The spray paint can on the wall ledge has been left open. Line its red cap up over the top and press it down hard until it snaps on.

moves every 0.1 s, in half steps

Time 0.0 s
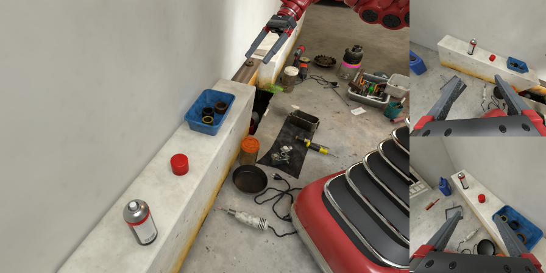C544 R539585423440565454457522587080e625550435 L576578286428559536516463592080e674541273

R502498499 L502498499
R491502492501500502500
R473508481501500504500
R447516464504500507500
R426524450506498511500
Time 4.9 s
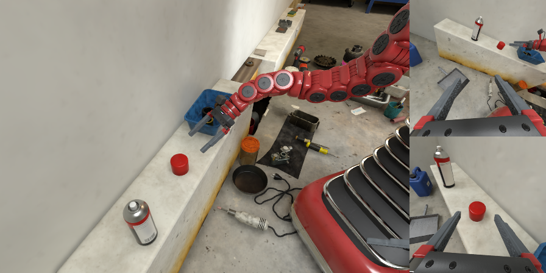C544 R490647391427555460452500588080e590603412 L576623286428559536516463592080e674584273

R502538499e501548502 L501540502e499548498
R502528499e501540504 L500530500e499538498
R502516499 L502516499
hold
hold
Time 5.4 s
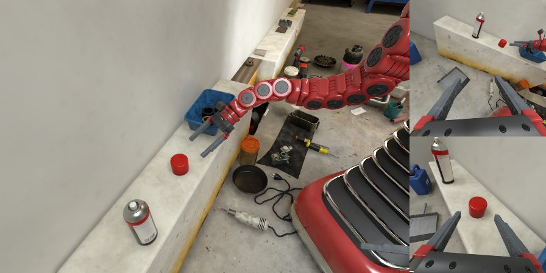C544 R491652391427555460452500588080e590611413 L576628286428559536516463592080e674591273

hold
hold
R480512490
R457528478
R434546464498500501500
R424554459
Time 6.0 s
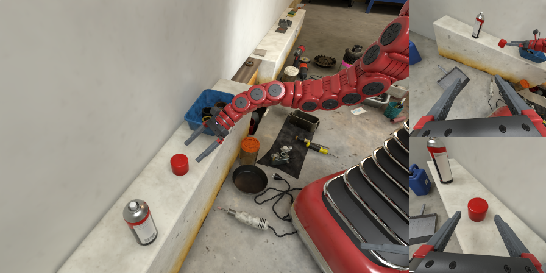C544 R486656389427554459451500587080e583611410 L576628286428559536516463592080e674591273

R429556460
R436546464
R452532473
R466524479
hold
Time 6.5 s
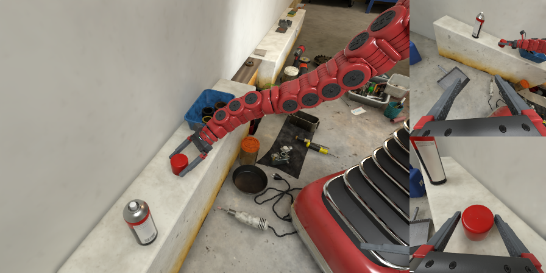C544 R471667380426554459452501588080e566607403 L576628286428559536516463592080e674591273

R492504496
hold
R502500499500500500480
R500498500
hold
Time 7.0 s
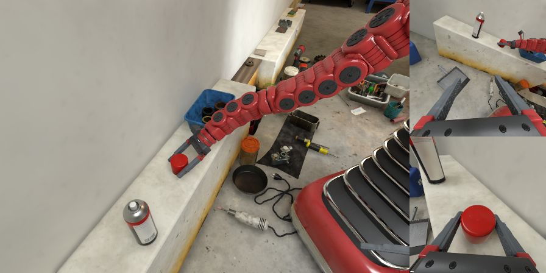C544 R470668380426554459452500588064e564606403 L576628286428559536516463592080e674591273

hold
hold
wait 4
R501496497
hold
hold
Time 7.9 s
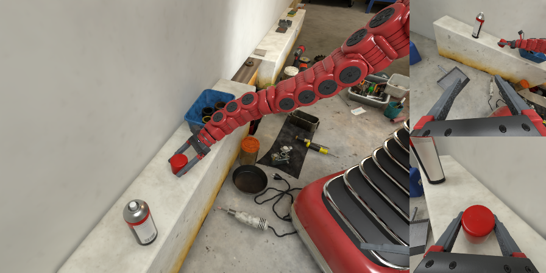C544 R470667380426554459452500588062e563606403 L576628286428559536516463592080e674591273

hold
R499478498
R498458492
R495428477
R485408461
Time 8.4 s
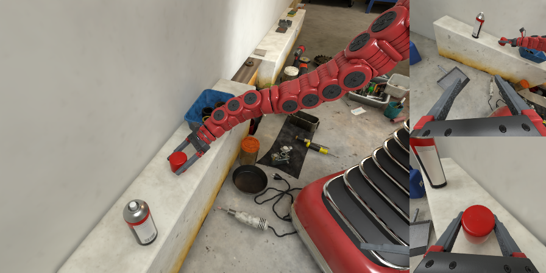C544 R469662378427554459452501588062e566606402 L576628286428559536516463592080e674591273

R481400441
R476400430
R474404424500500500500
R473410420
R471408421
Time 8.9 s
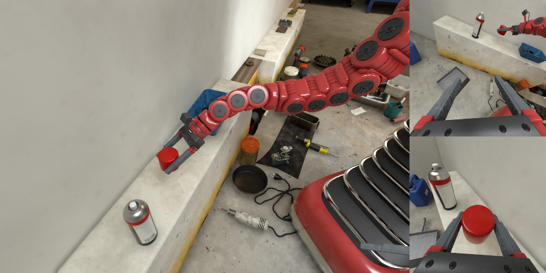C544 R465643365427555459452500588062e564601395 L576628286428559536516463592080e674591273

R473412420
R472412419
R471418415
R469432407
R469448401
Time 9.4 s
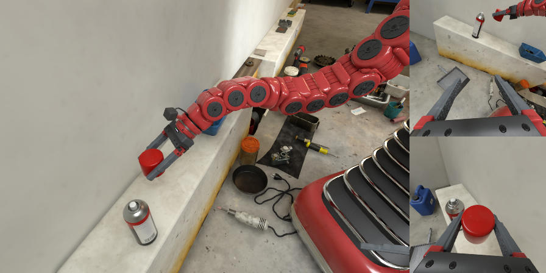C544 R458624347427554459452500588062e556592383 L576628286428559536516463592080e674591273

R468466397
R468482399
R470490411
R477498428
R485500452503500501500
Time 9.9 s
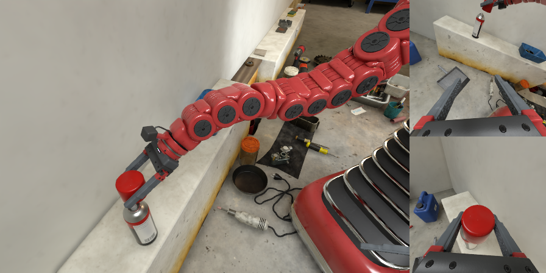C544 R450619323427555459452501587062e548583367 L576628286428559536516463592080e674591273

R491500471
R498502486
R498496494500500500500
R500494500
hold
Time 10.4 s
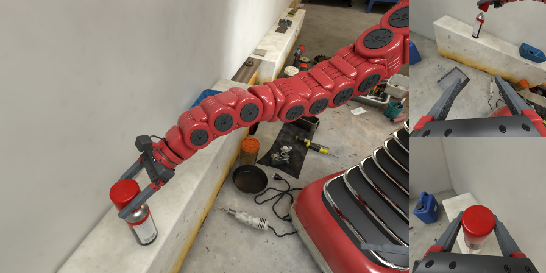C544 R449619319427555460451500587062e547580363 L576628286428559536516463592080e674591273

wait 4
R501498502
hold
hold
R501504502
R503518503
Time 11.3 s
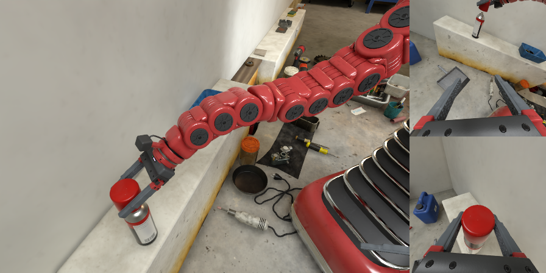C544 R449620320427555460452500587062e547581363 L576628286428559536516463592080e674591273

R503532503
R505542503
R504542501500500500490
R504536499500500500490
R501524502500500500490
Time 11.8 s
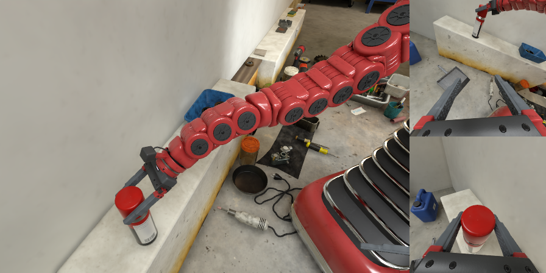C544 R449628320427555460452500587063e547583363 L576628286428559536516463592080e674591273

R503520501
R503516501
R502512499
R503516501
R503520501
